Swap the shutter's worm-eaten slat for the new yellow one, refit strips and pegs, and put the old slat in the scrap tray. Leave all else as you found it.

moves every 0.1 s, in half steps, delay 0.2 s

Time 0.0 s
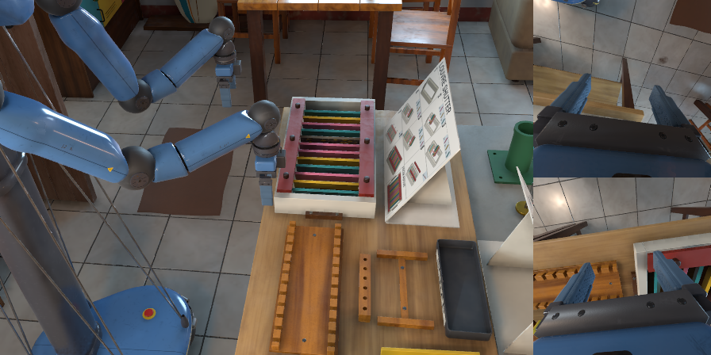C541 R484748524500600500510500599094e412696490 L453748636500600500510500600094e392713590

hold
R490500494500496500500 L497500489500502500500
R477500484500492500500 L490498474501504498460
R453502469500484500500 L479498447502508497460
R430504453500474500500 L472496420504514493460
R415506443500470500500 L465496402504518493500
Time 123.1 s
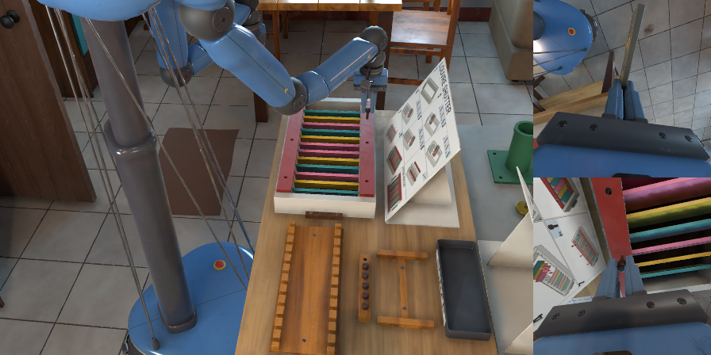C541 R560748612500600500401500514014e500694560 L474743675505600504560494580007e418713621

R507504548
R505504535
R503502520
hold
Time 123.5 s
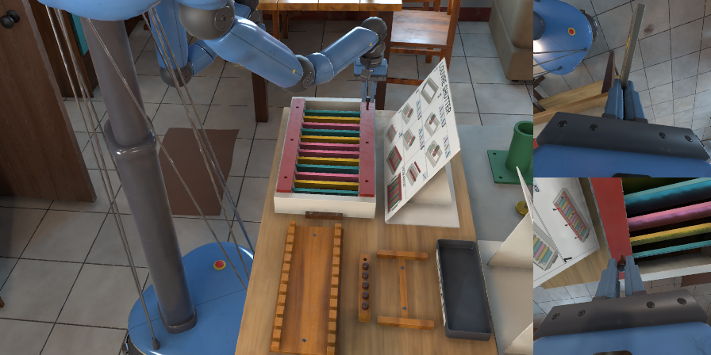C541 R562749624500600500401500514014e505687568 L474743675505600504560494580007e418713621

hold
hold
hold
R501504498
R502510497
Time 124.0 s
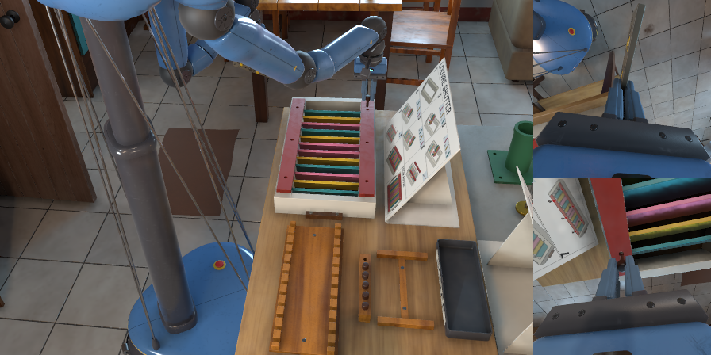C541 R562749624500600500401500514014e505686568 L474743675505600504560494580007e418713621

R502514497
R499514497
R498514499
R498518499
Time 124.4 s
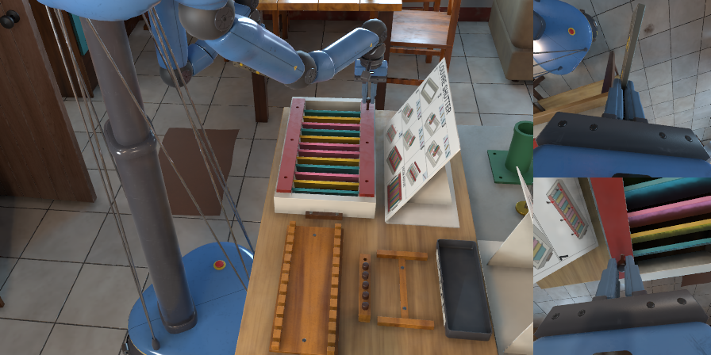C541 R562752624500600500401500514014e505686568 L474743675505600504560494580007e418713621

R499522502
R499522502
R500524500
R500524500
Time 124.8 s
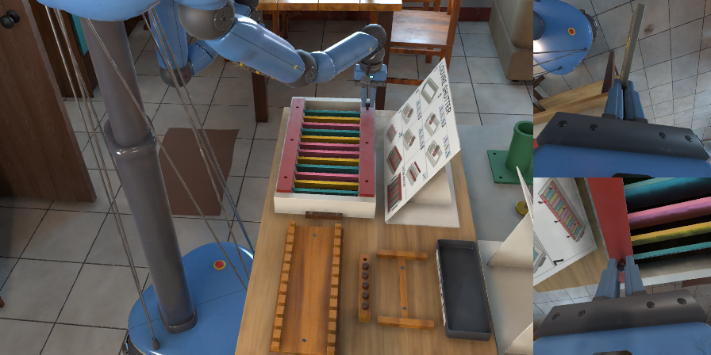C541 R562756624500600500401500514014e506685569 L474743675505600504560494580007e418713621

R501522498
R501516498
R501512498
R501510498
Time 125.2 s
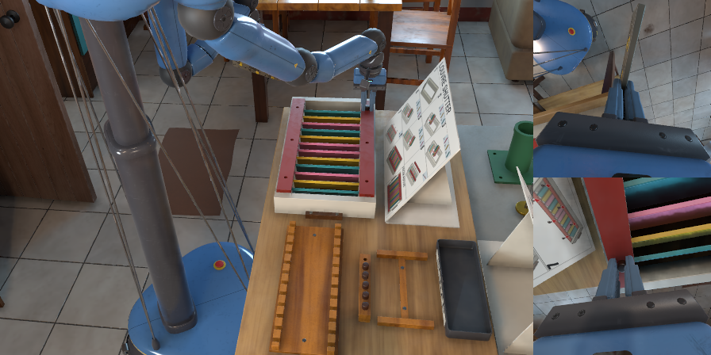C541 R562758624500600500401500514014e506685569 L474743675505600504560494580007e418713621

R501504498
R499498497
hold
hold
